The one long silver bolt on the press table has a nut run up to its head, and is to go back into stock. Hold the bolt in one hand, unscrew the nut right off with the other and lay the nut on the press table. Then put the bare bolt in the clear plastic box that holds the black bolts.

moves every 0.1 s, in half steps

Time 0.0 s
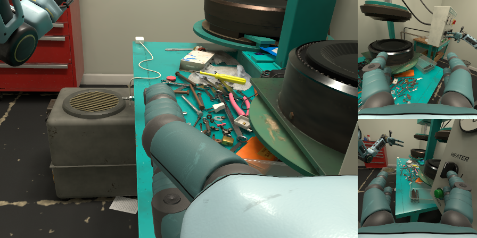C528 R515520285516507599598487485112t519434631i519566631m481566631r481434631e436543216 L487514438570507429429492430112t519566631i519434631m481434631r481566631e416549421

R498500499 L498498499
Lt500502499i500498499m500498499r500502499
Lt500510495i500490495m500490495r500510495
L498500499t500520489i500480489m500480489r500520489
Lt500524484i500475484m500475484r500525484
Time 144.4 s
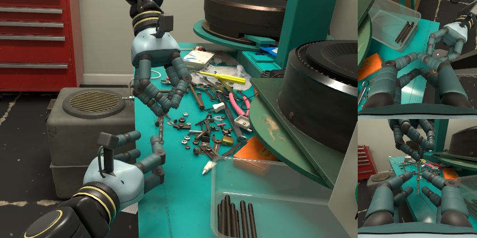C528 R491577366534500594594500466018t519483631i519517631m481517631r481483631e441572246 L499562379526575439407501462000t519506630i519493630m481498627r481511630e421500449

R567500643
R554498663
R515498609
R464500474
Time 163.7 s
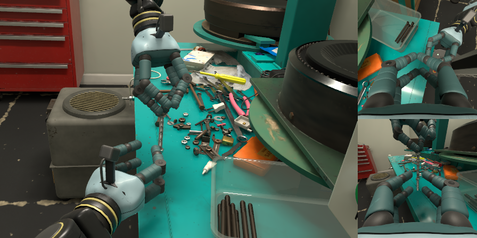C528 R492582367534500594594500466018t519483631i519517631m481517631r481483631e450571243 L499562379526575439407501462000t519506630i519493630m481498627r481511630e421500449

R565500649
R551498661
R511498596
R461500459
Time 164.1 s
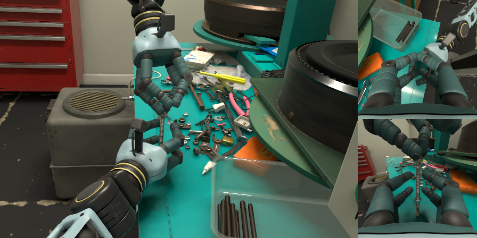C528 R498582387534499594594500466018t519483631i519517631m481517631r481483631e456573263 L500562381526574438407501462000t519506630i519493630m481498627r481511630e421500449

R432502348
R448500338e485472337
R480498387
Lt500499499
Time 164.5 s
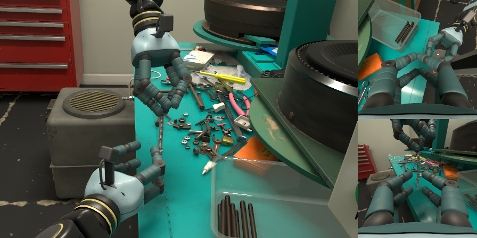C528 R491582366534500594594500466018t519483631i519517631m481517631r481483631e451571243 L499562380526575439407501462000t519506630i519493630m481498627r481511630e421500449

R508500483
hold
Lt500498500
hold
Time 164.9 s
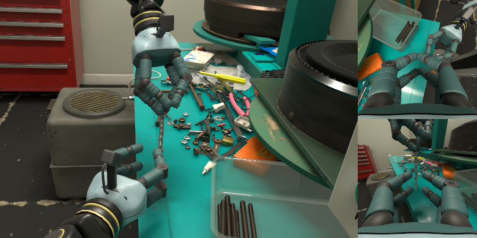C528 R492582365534500594594501466018t519483631i519517631m481517631r481483631e454569240 L500562380526574438407501462000t519506630i519493630m481498627r481511630e421500449

hold
R533500590497500500500 Lt500498499
R559500667496500499500
R548498671
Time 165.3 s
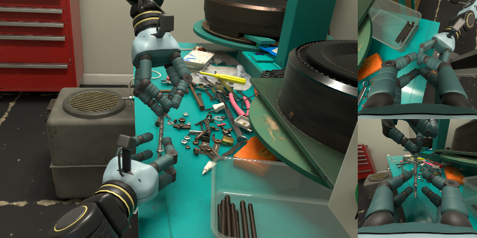C528 R497582379534500594594500466018t519483631i519517631m481517631r481483631e453573251 L499562380526575439407501462000t519506630i519493630m481498627r481511630e421500449

R511498601496500502500
R463502460
R433502350
R449500336
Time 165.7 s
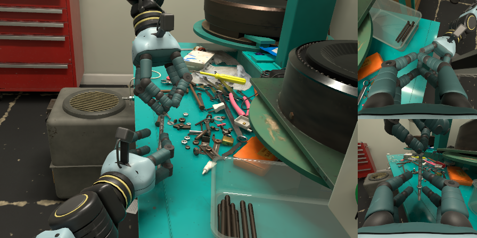C528 R493583374534502594594500466018t519483631i519517631m481517631r481483631e447574256 L499562380526574438407501462000t519506630i519493630m481498627r481511630e421500449

R485496401
R536498541
R565500649
R550498662
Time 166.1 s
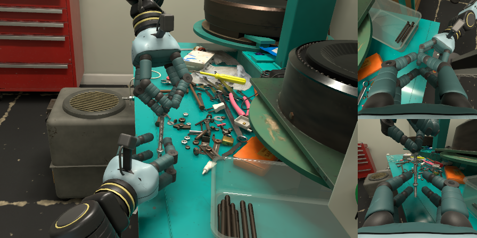C528 R496582375534502594594500466018t519483631i519517631m481517631r481483631e450573253 L500562380526575439407501462000t519506630i519493630m481498627r481511630e421500449

R509498597
R461500459
R433500350
R449500336
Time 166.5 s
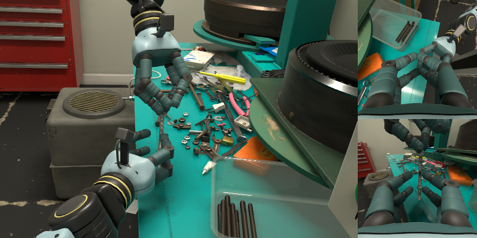C528 R493583374534502594594500466018t519483631i519517631m481517631r481483631e447574256 L499562380526574438407501462000t519506630i519493630m481498627r481511630e421500449

R486498402
R536498541
R565500649
R548498661
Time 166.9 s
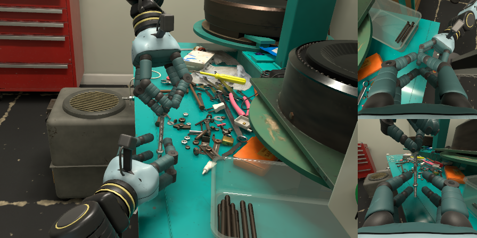C528 R497583379534501594594500466018t519483631i519517631m481517631r481483631e450573253 L500562380526575439407501462000t519506630i519493630m481498627r481511630e421500449

R509498597
R461500459
R435500348
R449500336
